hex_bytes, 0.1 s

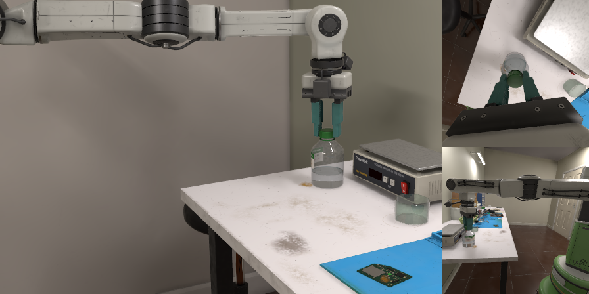R 217 317 1266, 2 100 0, 89 -2 -45, 31. Camera 441, -1 26 96, 100 4 0

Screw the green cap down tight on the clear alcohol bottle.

8068018037E98099E1C4C
